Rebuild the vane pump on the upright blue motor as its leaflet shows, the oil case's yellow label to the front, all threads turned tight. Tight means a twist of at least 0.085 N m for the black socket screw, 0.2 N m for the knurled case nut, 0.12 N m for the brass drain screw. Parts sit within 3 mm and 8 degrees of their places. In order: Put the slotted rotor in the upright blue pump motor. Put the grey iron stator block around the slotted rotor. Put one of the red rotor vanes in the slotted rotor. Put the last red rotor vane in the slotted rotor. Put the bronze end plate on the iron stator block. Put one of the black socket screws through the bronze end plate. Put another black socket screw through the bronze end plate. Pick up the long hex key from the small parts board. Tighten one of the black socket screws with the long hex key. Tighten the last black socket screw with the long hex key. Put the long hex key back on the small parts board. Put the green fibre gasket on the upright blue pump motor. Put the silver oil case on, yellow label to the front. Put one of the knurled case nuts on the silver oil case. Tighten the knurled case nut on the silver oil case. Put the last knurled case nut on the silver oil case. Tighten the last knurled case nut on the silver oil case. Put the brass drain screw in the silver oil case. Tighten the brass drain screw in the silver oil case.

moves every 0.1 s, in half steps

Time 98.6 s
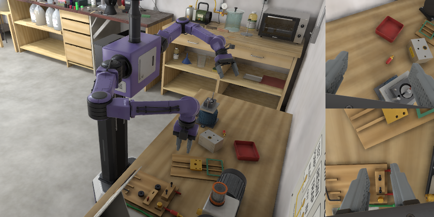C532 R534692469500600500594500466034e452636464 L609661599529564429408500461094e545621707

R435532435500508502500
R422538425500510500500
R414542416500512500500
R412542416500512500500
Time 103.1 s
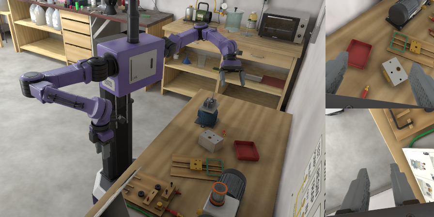C532 R449689456500600500568500427034e378633495 L602654552506564424400499492094e573621678

B500500419
B500500415
L499498498 B500500413
B500500412
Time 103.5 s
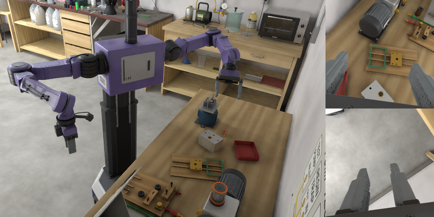C532 R415688463500600500549500413034e356633518 L586654520487564424401500516094e588621650

B500500411
R498500501 L498500501 B500500411
B500500412
B500500414
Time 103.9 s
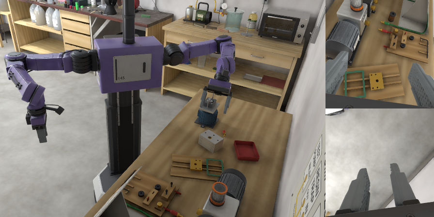C532 R382689479500600500525500403034e339633547 L562654492469564430408500540094e596620617

B500500417
B500500420
L501500501 B500500425
R501500498 B500500431
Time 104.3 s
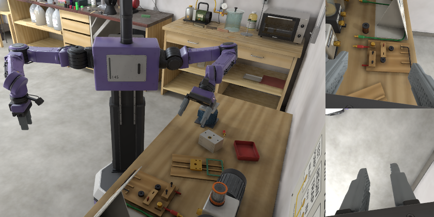C532 R360689497500600500506500400034e330633576 L539654474456564437418500557094e597620586

B500500437
B500500444
L503500499 B500500451
B500500459
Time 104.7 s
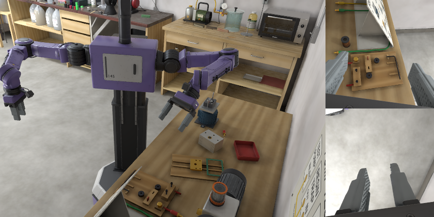C532 R345689515500600500490500401034e328633597 L518654464446564445429500570094e593621565

R503500499 B500500466
L502500501 B500500475
B500500484
R501498498 L504500502
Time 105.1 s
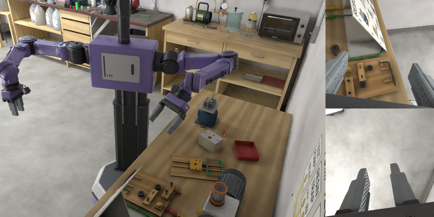C532 R338689525500600500482500402034e328633608 L507654460442564450434500575094e590621555

B507500498
R501498498 B521500501
B537500500
B550500501
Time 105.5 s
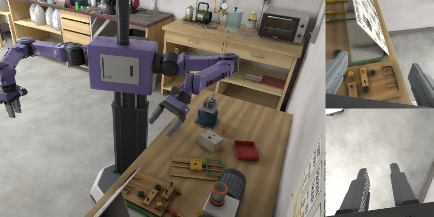C532 R338688519500600499482499402034e327633601 L507653454442564449434500575094e589622547

B558500500
B562500500
B559500500
B551500500
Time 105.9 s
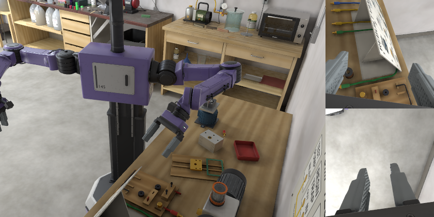C532 R334689490500600500482500402034e324633577 L503654426442564450434499575094e585621524

B538500500
B523500500
B509500503
B501500514
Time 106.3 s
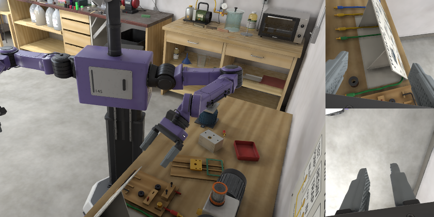C532 R333689481500600500482500402034e322633566 L502654417442564450434499575094e584621513

B499500530
R504498500 L504498502 B499500547
L504502496 B500500560
L505504496 B500500569
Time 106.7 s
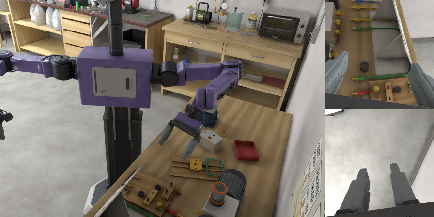C532 R345689466500600500496500400034e322633550 L521654426450564442424500565094e588622528

R503500499 L503500502 B500500574
B500500574
B500500570
B500500562
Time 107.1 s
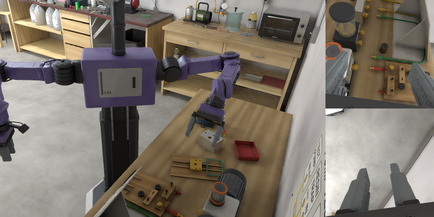C532 R366688445500600500516500401034e327633523 L547654442462564433413500549094e592622556

B500500549
B500500534
R497500500 L499500499 B500500517
R496500501 L496498498
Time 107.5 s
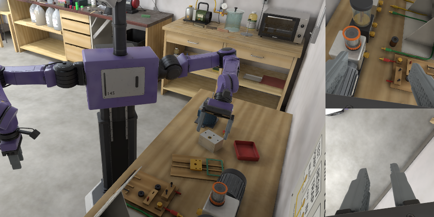C532 R376688438500600500524500403034e331633509 L557654450468564430409500541094e591622571

R496500501
hold
hold
hold
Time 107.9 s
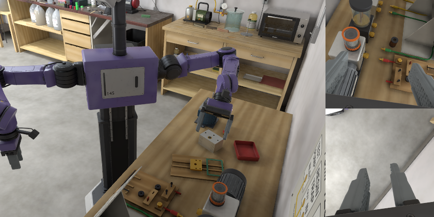C532 R376689438500600500524500403034e331633510 L556654450468564430409500541094e591622570

hold
E511501
E535503
E568507
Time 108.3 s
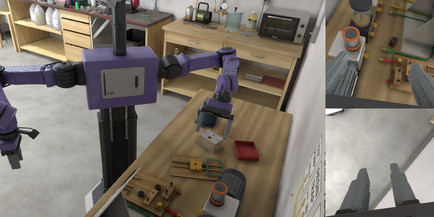C532 R375689438500600500524500403034e331633510 L556654450468564430409500541094e591622570

E601510
E630513
E649514
E657515
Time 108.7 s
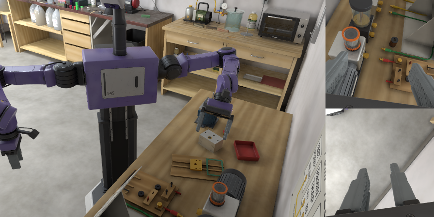C532 R376689438500600500524500403034e331633510 L556654450468564430409500541094e591622570

E654515
E639514
E613511
E579508
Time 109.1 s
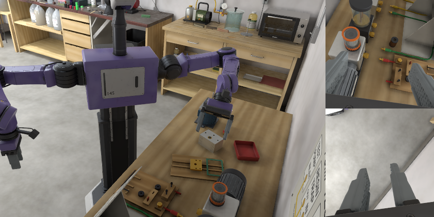C532 R376689438500600500524500403034e331633510 L556654450468564430409500541094e591622570

hold
hold
hold
hold
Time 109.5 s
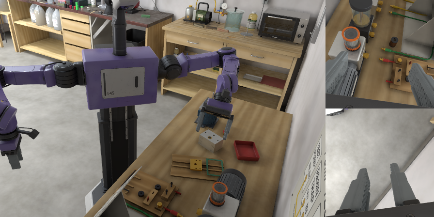C532 R376689438500600500524500403034e331633510 L556654450468564430409500541094e591622570

hold
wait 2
R516492508500498500500
R535482516500494500500
R567466528500488500500
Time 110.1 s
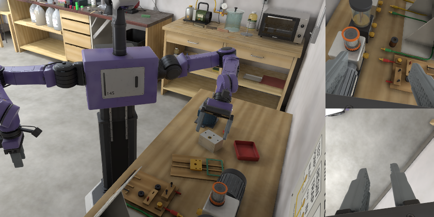C532 R378687439500600500525500403034e331633509 L556654450468564430409500541094e591622570

R591454538500484500500
R608446546500482500500
R613444549500480500500
R613444549500480500500
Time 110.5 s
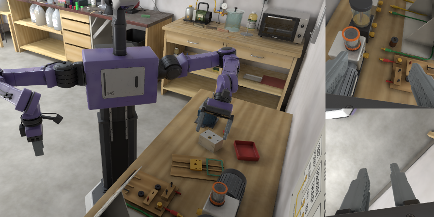C532 R397678447500600499537499407034e333634503 L556654450468564430409500541094e591622570

R614442547500480500500
R614442543503480499500
R617440538503480499500
R619440531503480499500e570482390
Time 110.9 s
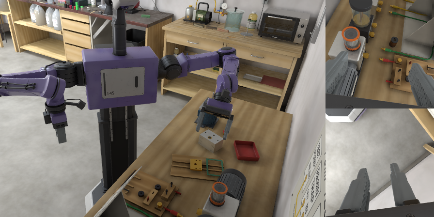C532 R417667455499600500547500412034e340631487 L556654450468564430409500541094e591622570

R620436525501478498500e584478391
R620436518501478498500e598474395
R622436510501478498500
R623438504501478498500
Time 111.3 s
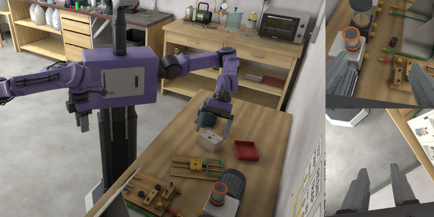C532 R438656457499600500558500419034e356627469 L556654450468564430409500541094e591621570

R625444498500476500500
R626462492500476500500
R628484485500476500500
R621522477499476497500e612504460
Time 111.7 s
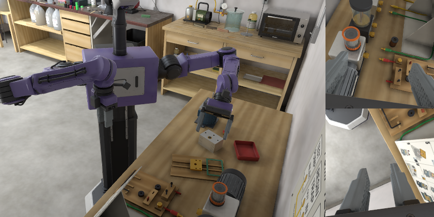C532 R460650456498600500569501428034e377619457 L556654450468564430409500541094e591621570

R611554471499478497500
R593586465499480497500
R581602462499484497500
R570614460499486497500
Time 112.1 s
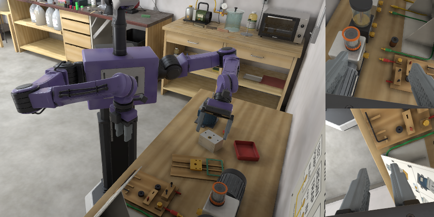C532 R476664450499600500577501437034e393624453 L556654450468564430409500541094e591622570

R566616463499486497500
R565618462499486497500
R565618462499486497500e558564497 Le500500500
R563618461498486499500e562566502
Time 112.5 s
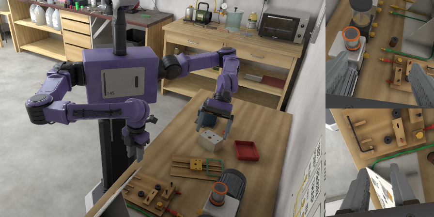C532 R487684444499600501582501443034e403634451 L556654450468564430409500541094e591622570

R563618461498486499500
R563618461498486499500
R559618463499488497500
R545614471498490499500
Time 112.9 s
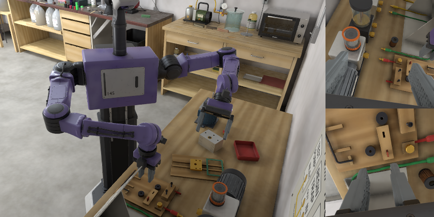C532 R497702438499600501586501449034e415644453 L556654450468564430409500541094e591622570

R530604481
R513584489498496499500
R503562495
R498536496
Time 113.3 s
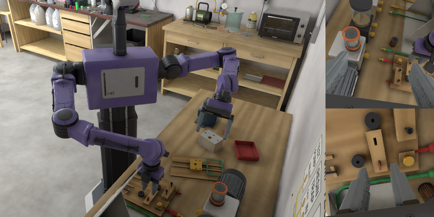C532 R501717436499600501588501452034e420651455 L556654450468564430409500541094e591622570

hold
hold
hold
hold
R499510502498500499490
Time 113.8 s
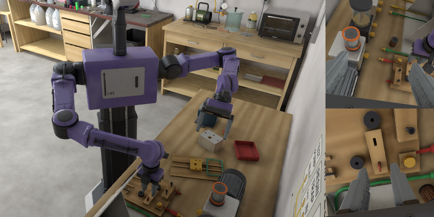C532 R501719436499600500588501452034e420652456 L556654450468564430409500541094e591622570

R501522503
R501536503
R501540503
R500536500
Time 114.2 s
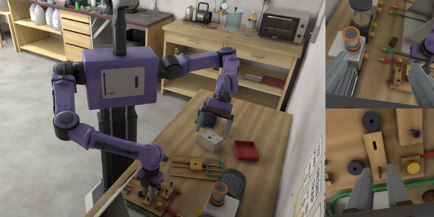C532 R501725436500600500588500452024e421655456 L556654450468564430409500541094e591622570

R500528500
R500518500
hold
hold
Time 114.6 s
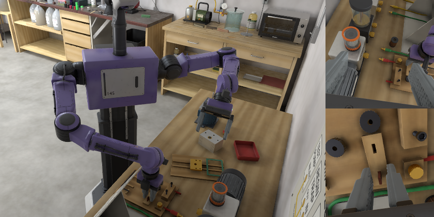C532 R501728436500600500588500452024e421656457 L556654450468564430409500541094e591622570

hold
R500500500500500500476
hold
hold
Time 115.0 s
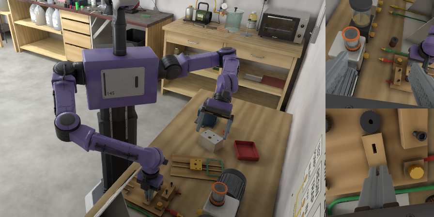C532 R501728436500600500588500452003e421656457 L556654450468564430409500541094e591622570

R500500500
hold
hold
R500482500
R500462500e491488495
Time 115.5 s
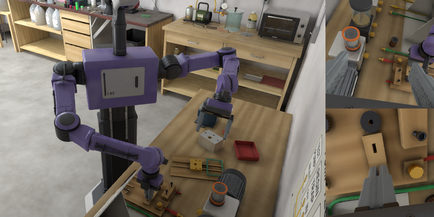C532 R501727436500600499588500452003e421656457 L556654450468564430409500541094e591622570

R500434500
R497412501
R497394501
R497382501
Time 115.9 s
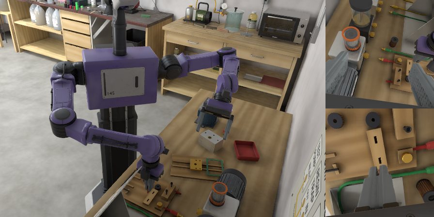C532 R501711436500600499588499452003e419650455 L556654450468564430409500541094e591622570

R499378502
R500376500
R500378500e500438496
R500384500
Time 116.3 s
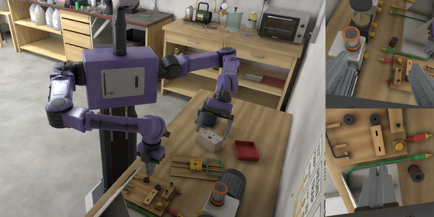C532 R501692436500600499588499452003e418638453 L556654450468564430409500541094e591622570

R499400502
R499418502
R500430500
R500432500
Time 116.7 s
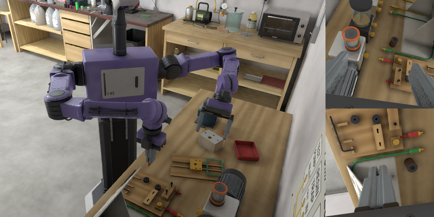C532 R501675436500600499588500452003e419630453 L556654450468564430409500541094e591622570

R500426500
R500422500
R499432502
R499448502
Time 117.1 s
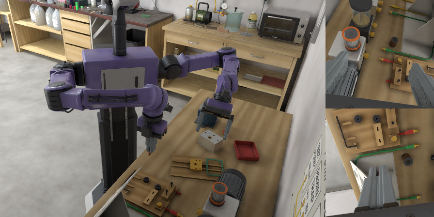C532 R501663437500600499588500452003e420622454 L556654450468564430409500541094e591622570

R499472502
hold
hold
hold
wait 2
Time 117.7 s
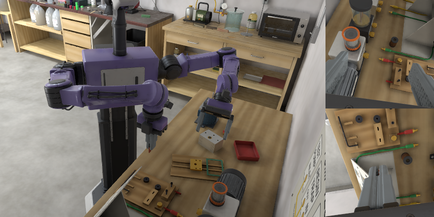C532 R501660437500600500588500452003e420620455 L556654450468564430409500541094e591622570

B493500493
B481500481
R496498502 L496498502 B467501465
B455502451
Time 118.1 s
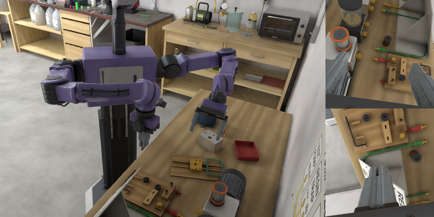C532 R491661442499600500584501446003e413620463 L547655451463564433412499547094e590622570

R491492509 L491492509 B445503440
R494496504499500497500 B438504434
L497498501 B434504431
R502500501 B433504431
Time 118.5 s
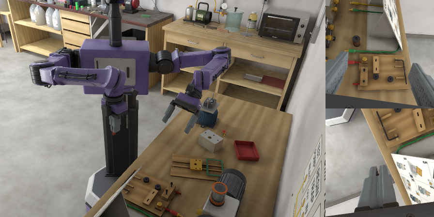C532 R462660462501600500573499432003e391620496 L519654462452564441422500563094e585621569

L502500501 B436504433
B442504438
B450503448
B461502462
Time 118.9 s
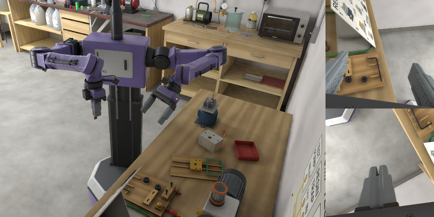C532 R441660486501600499560499420003e376620532 L497653475443564449434500575094e580621569

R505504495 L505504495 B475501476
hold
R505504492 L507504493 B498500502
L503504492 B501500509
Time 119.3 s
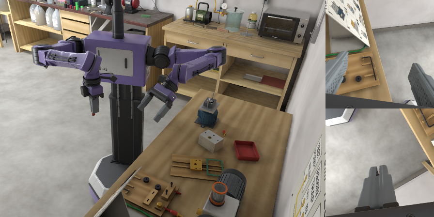C532 R440660490500600499559499419003e374620541 L496654478441564451435500576094e579621571

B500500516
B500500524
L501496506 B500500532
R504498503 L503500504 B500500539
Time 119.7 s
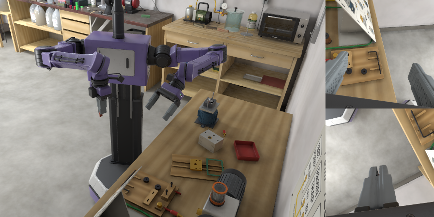C532 R449660490500600499564499424003e379620537 L506653482445564446430500571094e582621579

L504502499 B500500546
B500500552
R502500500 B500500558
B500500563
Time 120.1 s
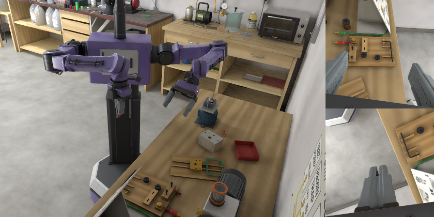C532 R469660490500600500575499434003e392620527 L526654491454564439420500560094e586622598

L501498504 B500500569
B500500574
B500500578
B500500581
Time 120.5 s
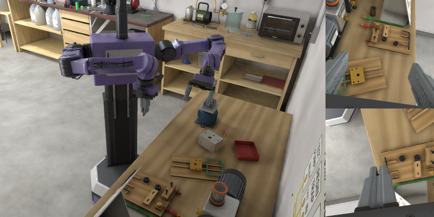C532 R492660495500600500586499449003e412620517 L548654507466564432411500545094e588623626

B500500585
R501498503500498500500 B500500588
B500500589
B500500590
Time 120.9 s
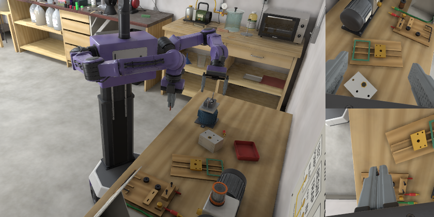C532 R525660511500600500597500475003e438620510 L575654537485564425402500519094e582623658

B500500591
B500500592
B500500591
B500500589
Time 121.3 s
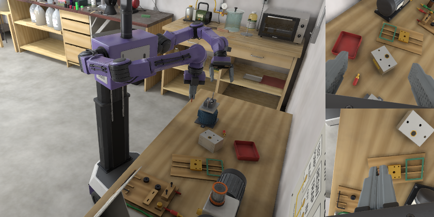C532 R550660533500600500600500500003e466620510 L592654571505564423400500493094e568623690

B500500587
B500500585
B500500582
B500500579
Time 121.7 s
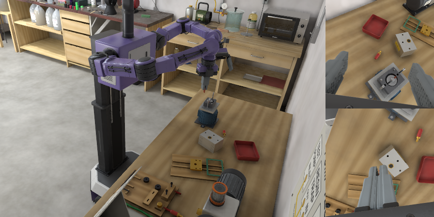C532 R567660558500600500597500524003e492620517 L599654605523564427405500470094e547623715

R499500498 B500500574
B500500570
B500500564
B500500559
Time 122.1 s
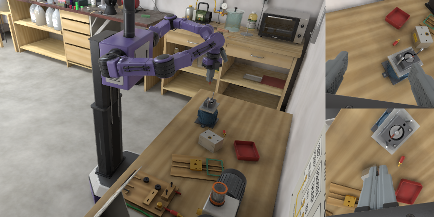C532 R577660581500600500591500542003e512620526 L599654634537564433412500452094e526623732

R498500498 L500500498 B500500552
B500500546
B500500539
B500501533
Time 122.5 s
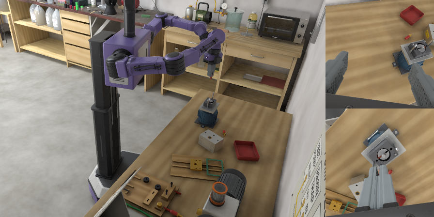C532 R580660597500600500585500553003e523620535 L596654652545564438419500441094e510622741

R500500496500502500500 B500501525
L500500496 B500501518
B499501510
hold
